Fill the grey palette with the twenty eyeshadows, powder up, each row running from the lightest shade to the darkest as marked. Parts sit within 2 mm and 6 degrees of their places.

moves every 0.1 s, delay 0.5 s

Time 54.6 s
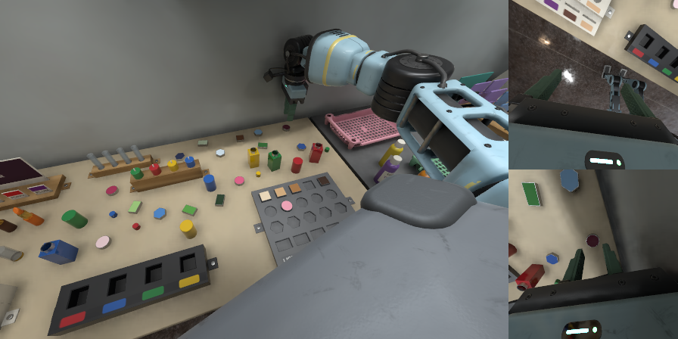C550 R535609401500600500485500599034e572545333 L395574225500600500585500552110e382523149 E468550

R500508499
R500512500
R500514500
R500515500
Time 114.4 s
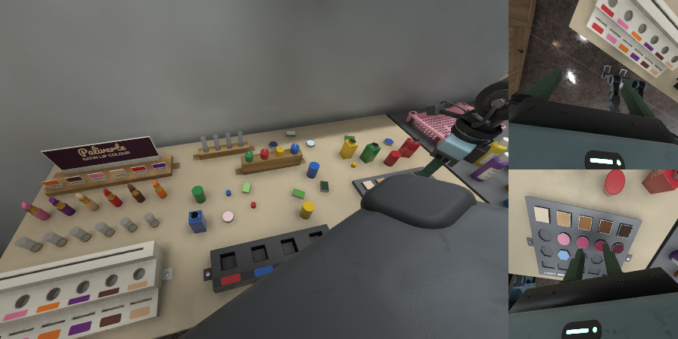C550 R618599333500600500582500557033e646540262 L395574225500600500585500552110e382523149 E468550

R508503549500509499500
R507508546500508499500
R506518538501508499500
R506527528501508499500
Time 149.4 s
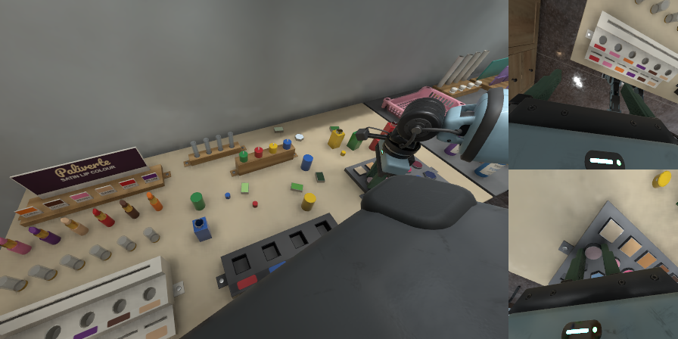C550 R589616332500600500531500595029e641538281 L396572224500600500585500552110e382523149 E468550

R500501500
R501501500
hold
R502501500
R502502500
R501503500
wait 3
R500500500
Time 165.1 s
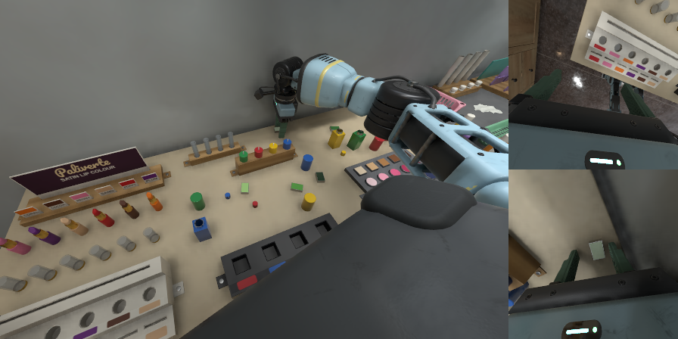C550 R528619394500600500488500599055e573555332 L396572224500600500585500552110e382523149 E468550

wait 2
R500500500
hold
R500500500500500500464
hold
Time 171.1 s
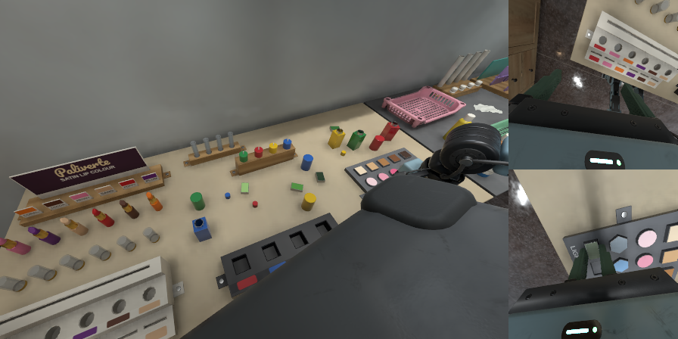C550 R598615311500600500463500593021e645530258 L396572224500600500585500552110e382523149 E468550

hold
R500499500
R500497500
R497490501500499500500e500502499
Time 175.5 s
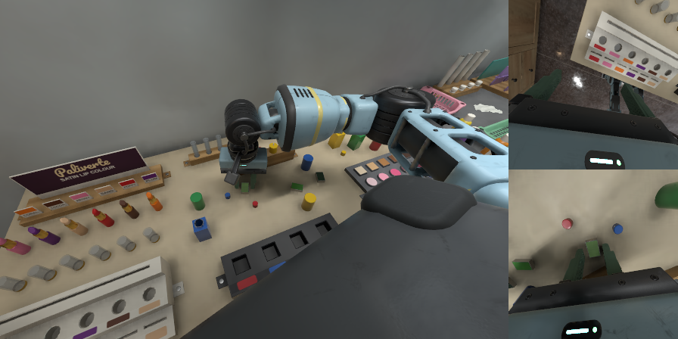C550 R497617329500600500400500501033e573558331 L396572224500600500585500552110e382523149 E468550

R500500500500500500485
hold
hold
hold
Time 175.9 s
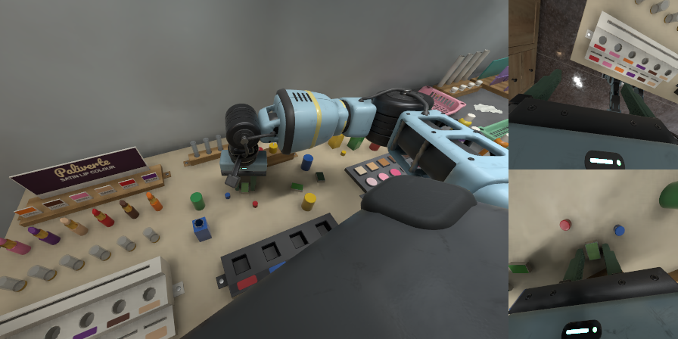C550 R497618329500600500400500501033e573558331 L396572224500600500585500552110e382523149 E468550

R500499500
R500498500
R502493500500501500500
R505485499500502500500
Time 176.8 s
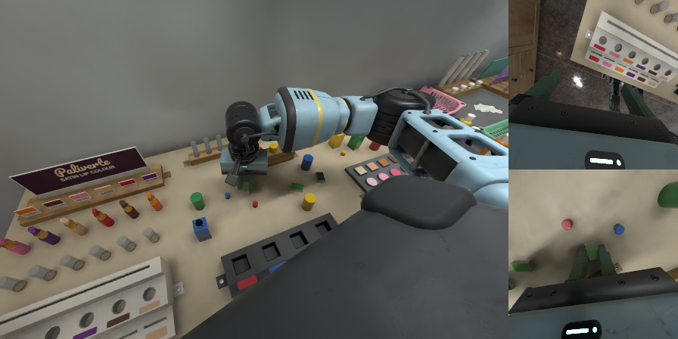C550 R497614329500600500400500502021e574557331 L396572224500600500585500552110e382523149 E468550

R551479496499516500500
R551481496500516500500
R552483496500516499500
R552489496499516499500
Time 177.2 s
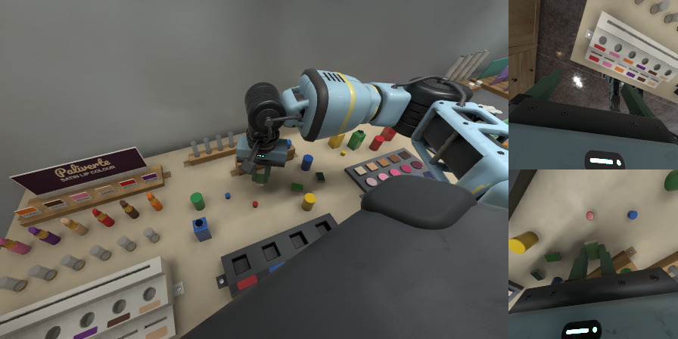C550 R512604328500600501402499518021e589551329 L396573224500600500585500552110e382523149 E468550

R553497495499516500500
R553504494500516500500
R553509494500515500500
R553511493500515499500
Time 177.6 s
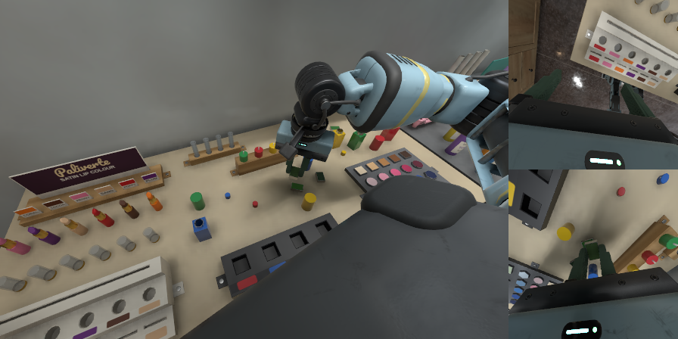C550 R534595326500600500409499541021e611545318 L396572224500600500585500552110e382523149 E468550

R553512493499516499500
R553511492500516500500e527488444
R554511492500516500500e522488444
R553511491500516500500e516489446
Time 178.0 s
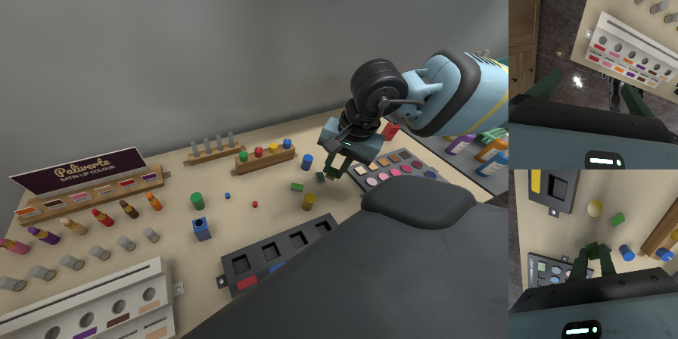C550 R557596324499600500421499561021e631541299 L396572224500600500585500552110e382523149 E468550

R553512491500516500500e510489450
R550511491500515500500e506491455
R545510492500514500500e503493463
R535511494500510500500
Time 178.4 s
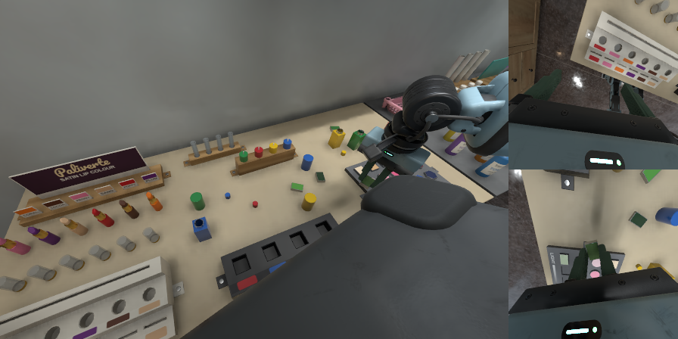C550 R580601320500600500438500578021e642535275 L396572224500600500585500552110e382523149 E468550

R523510496500506499500
R512508498500504499500
R504506500
R500504500
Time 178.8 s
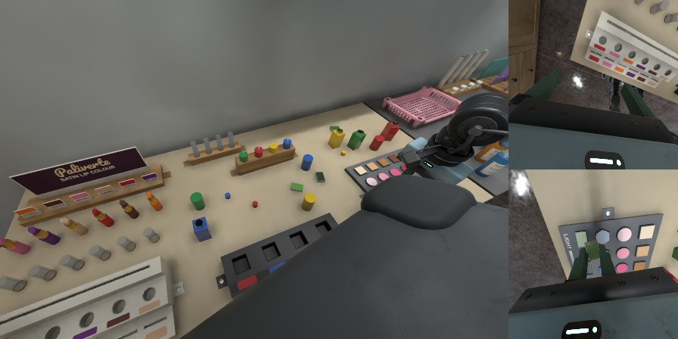C550 R602606316499600500457500590021e646531255 L396572224500600500585500552110e382523149 E468550

hold
hold
R500500500
hold
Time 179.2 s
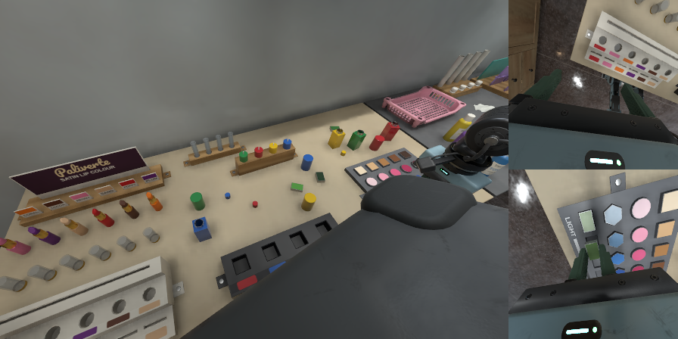C550 R608609314500600500463500593021e646530251 L396572224500600500585500552110e382523149 E468550

hold
R500505501
R500510501
R499512501
R500511500
R500508500
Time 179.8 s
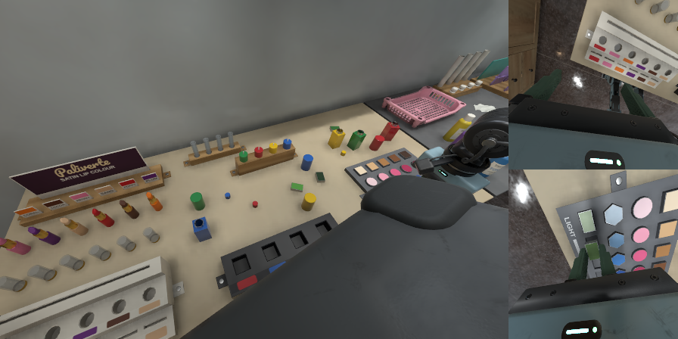C550 R608610314500600500463500593021e646530252 L396572224500600500585500552110e382523149 E468550

R500505500
Re501504499
hold
hold
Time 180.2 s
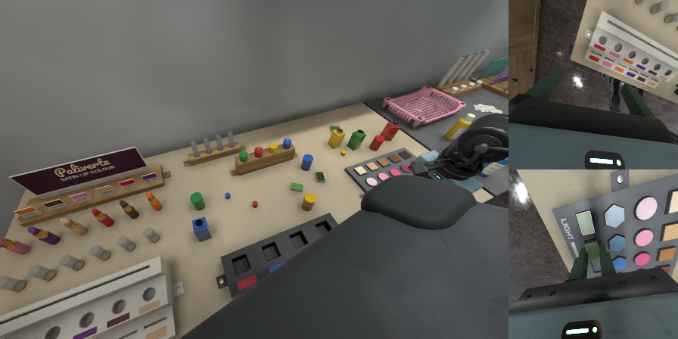C550 R608614315500600500463500593021e646530254 L396572224500600500585500552110e382522149 E468550

R500501501500500500505
hold
hold
hold
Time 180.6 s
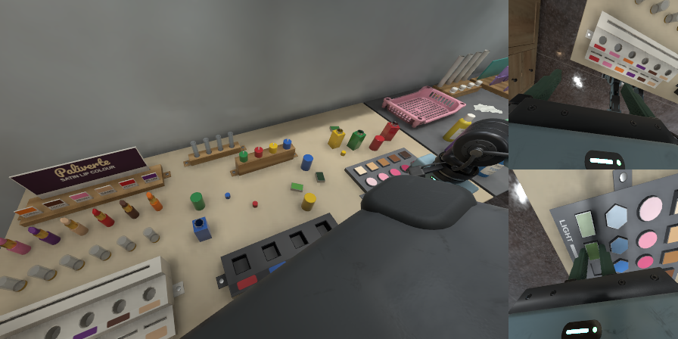C550 R608615315500600500463500593021e646532254 L396572224500600500585500552110e382523149 E468550

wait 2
R500500500
R500499500
R499496500
R497490500
R493483501500502500500
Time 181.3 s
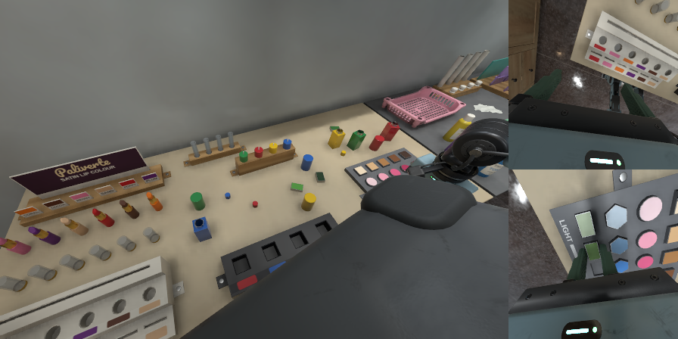C550 R608616315500600500463500593026e646532254 L396572224500600500585500552110e382523149 E468550

R482479503500505500500
R470480505500507501500
R460484508499509500500e498508531
R454488509499511500500e495512541
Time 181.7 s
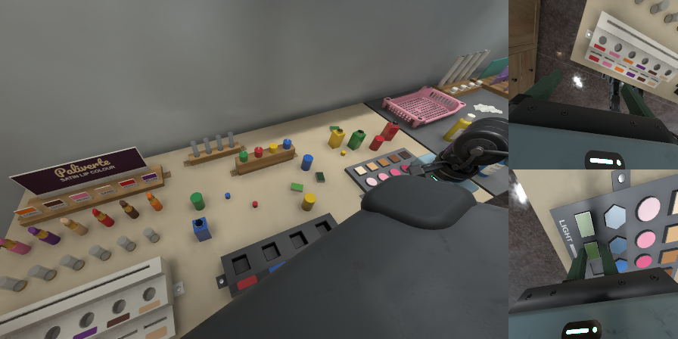C550 R608614315500600500463500593026e646531254 L396572224500600500585500552110e382523149 E468550

R451490509500512500500e491512546
R450492509500512501500
R449493509500512501500
R449494510500512500500
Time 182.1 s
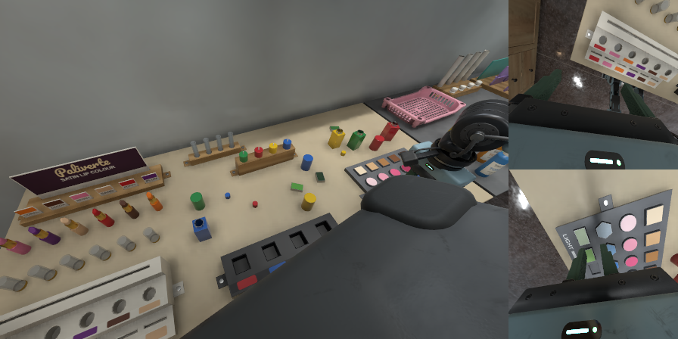C550 R596606317500600500473500596026e645532261 L396572224500600500585500552110e382523149 E468550

R450494509499512500500
R450495509499512500500
R451496509500512501500
R452499509500512501500
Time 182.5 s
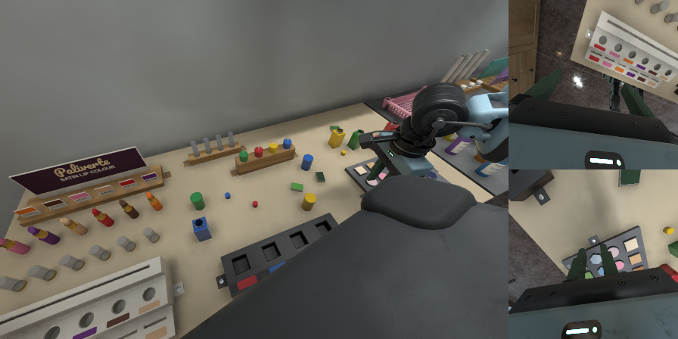C550 R574601322500600500490500600026e640537282 L396572224500600500585500552110e382522149 E468550

R455507509500512500500e461509538
R461515508500510500500
R473519506500508500500
R484519503500505501500
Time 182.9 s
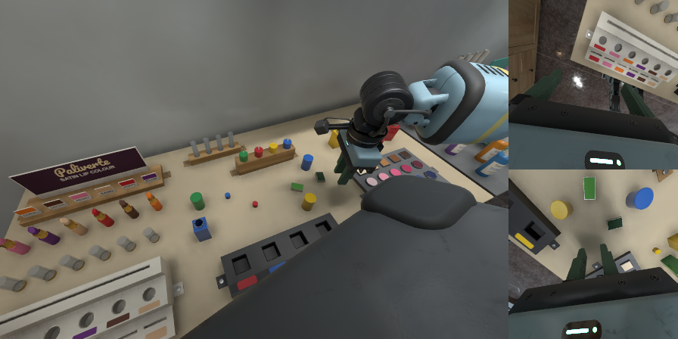C550 R553599326500600500508500600026e627543304 L396572224500600500585500552110e382522149 E468550

R492512501
R497505500500501500500
hold
R500501500
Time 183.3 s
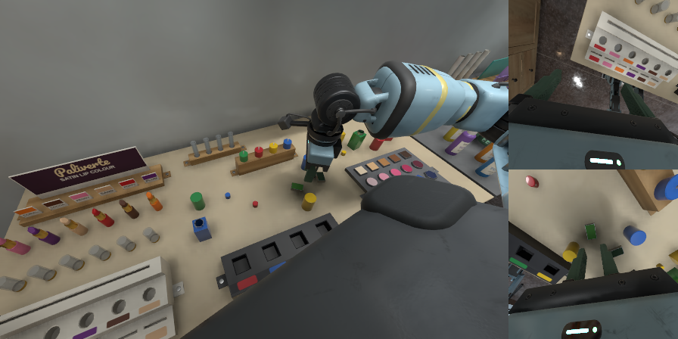C550 R537605329501600499523500597026e613547317 L396572224500600500585500552110e383522149 E468550

hold
R501500500
R501500500500500500508
R500503500500499500500
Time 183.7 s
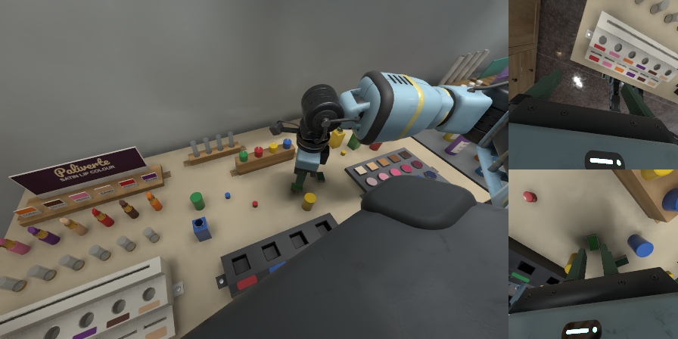C550 R534608329500600500525500597026e610548319 L396572224500600500585500552110e382522149 E468550

R500508500500498500500
R500512500500498500500
R500514500
R500514500
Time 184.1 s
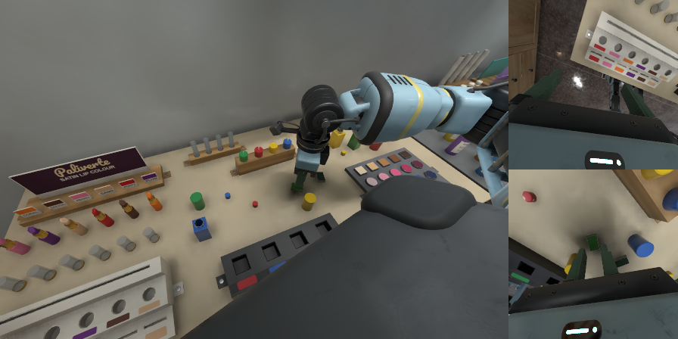C550 R535608329500600500525500597027e611548318 L396572224500600500585500552110e382522149 E468550

R500513500
R500510500
R500506500
hold
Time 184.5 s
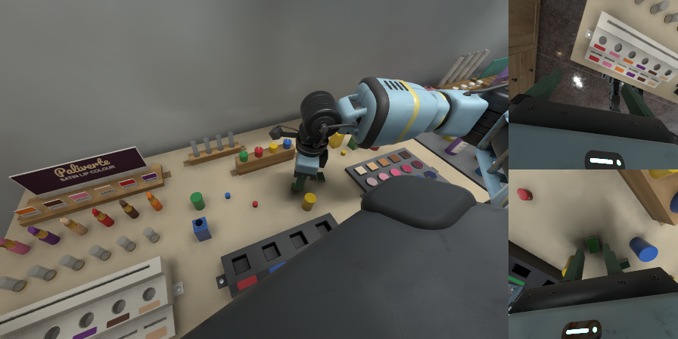C550 R535613329500600499523500597034e610550319 L396572224500600500585500552110e382522149 E468550

R500501500
hold
hold
R500500500500499500485
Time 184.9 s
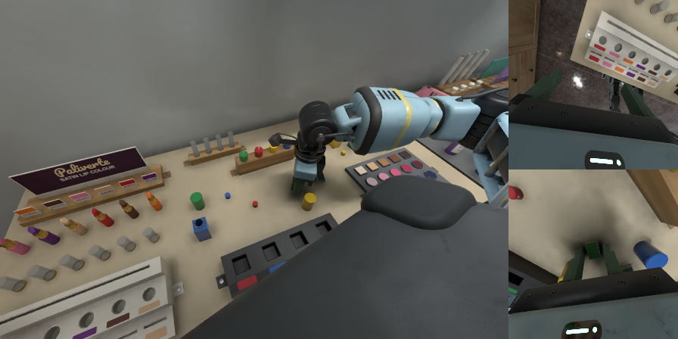C550 R535617329500600499523500597034e610551319 L396572224500600500585500552110e382522149 E468550

hold
hold
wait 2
R500499500
R500496500
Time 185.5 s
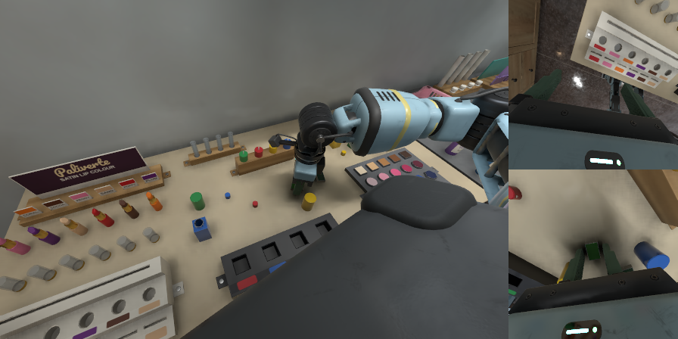C550 R535617329500600500522500598023e610551319 L396572224500600500585500552110e382522149 E468550

R502487500
R506478500501499500500
R514470498500496500500
R523467497500493500500
R534474496500491500500
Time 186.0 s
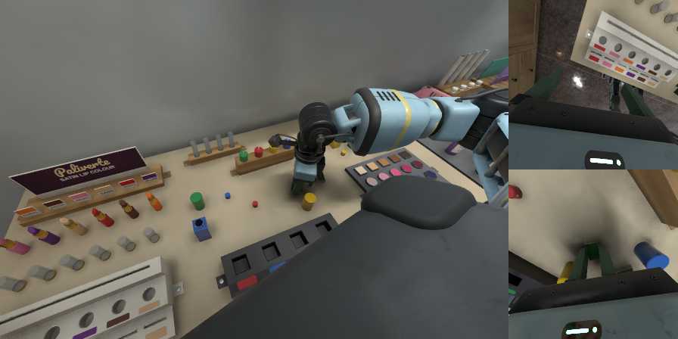C550 R535617329500600500522500598021e610551318 L396572224500600500585500552110e382522149 E468550

R543485495500490500500
R549494494500490500500
R552501493500490500500
R552504494500490500500
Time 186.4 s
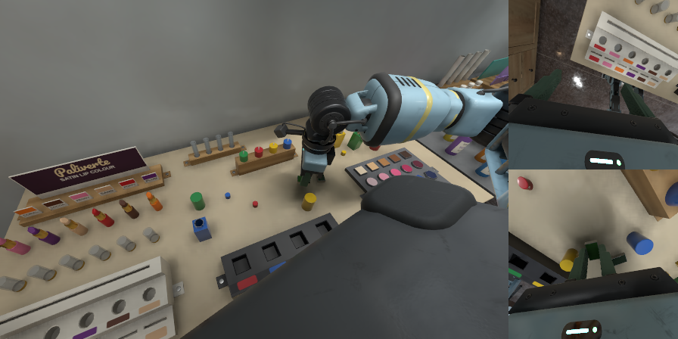C550 R540605329500600500517500599021e616546314 L396572224500600500585500552110e382522149 E468550

R553504494500490499500e529489450
R553504494500490499500
R552504494500489500500
R553504494500489499500
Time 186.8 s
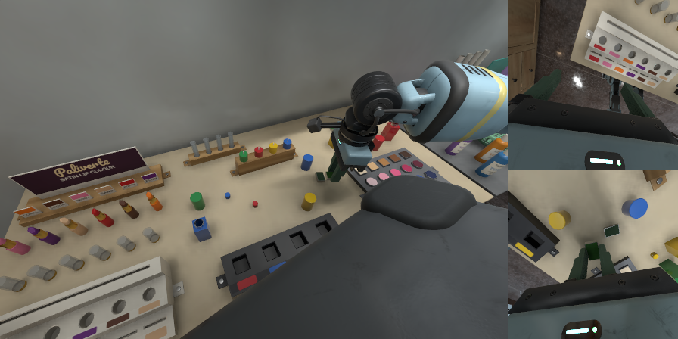C550 R560601326499600500502500600021e632541297 L396572224500600500585500552110e382523149 E468550

R553504494500490499500
R553505494500490500500e508492456
R552505494501490500500e504495461
R547506495501490499500e502495469
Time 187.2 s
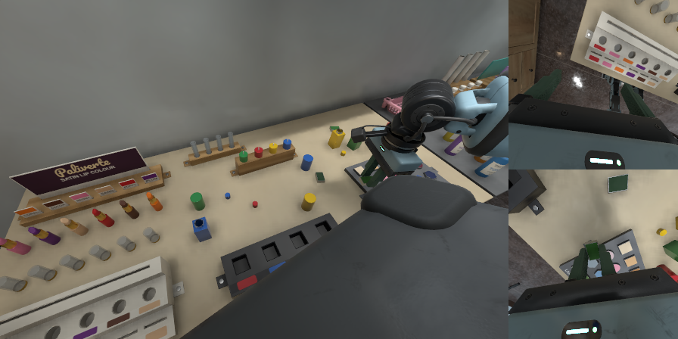C550 R583603323500600500486500599021e642536275 L396572224500600500585500552110e382523149 E468550

R540507496500491499500e501496478
R527508497500494500500
R515508499500497500500
R506507499
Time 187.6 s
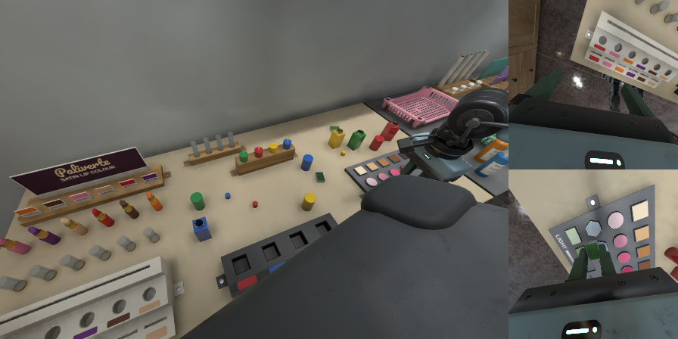C550 R606605320499600500472500596021e646532257 L396572224500600500585500552110e382523149 E468550

R501505500
hold
R500501500
hold
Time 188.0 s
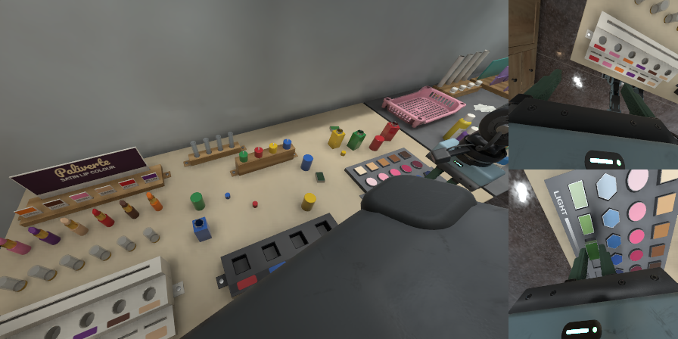C550 R618608319500600500463500593021e646531250 L396572224500600500585500552110e382523149 E468550

hold
hold
R500505501
R500510501
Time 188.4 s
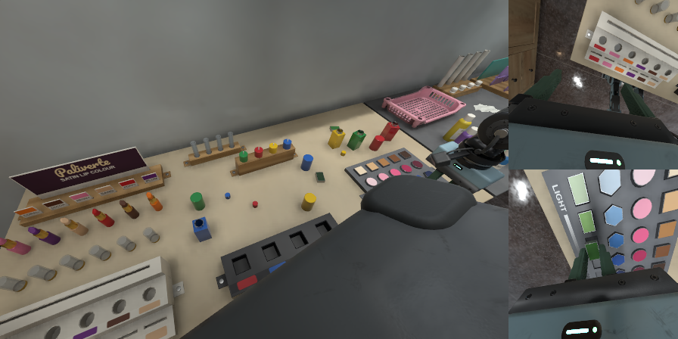C550 R619610319500600500463500593021e646531250 L396572224500600500585500552110e382523149 E468550

R500512500
R500511500
R499508500
R499505501
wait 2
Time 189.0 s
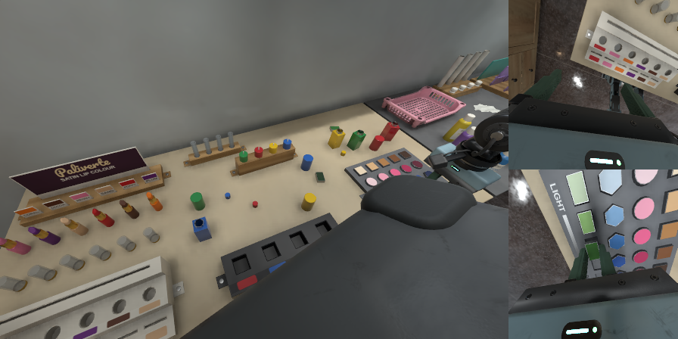C550 R619612319500600500463500593021e646531252 L396572224500600500585500552110e382523149 E468550

hold
R500500500500500500505
hold
hold
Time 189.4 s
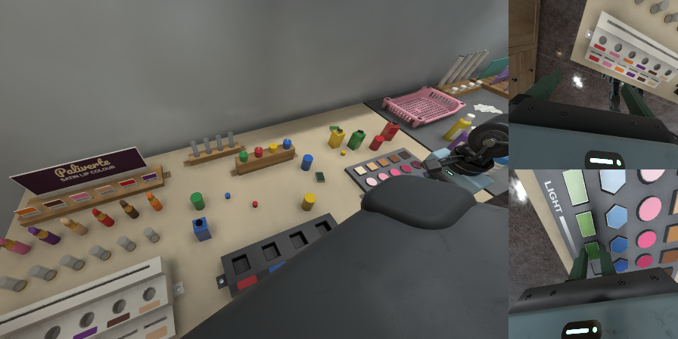C550 R619615319500600500463500593021e646531253 L396572224500600500585500552110e382523149 E468550

hold
hold
R500498500
R499493502
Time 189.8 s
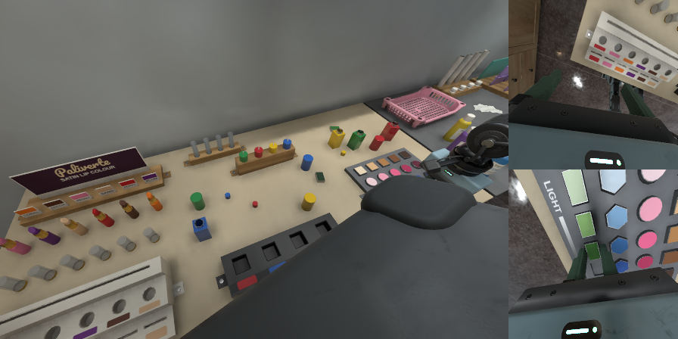C550 R619615319500600500463501593026e646531253 L396572224500600500585500552110e382523149 E468550

R498486504500501500500e500501499
R494480512500502500500e500503506
R489477522500503500500e500504516
R484478533500504500500e498504530
R480481540500506500500e495508541
R478483544500507500500
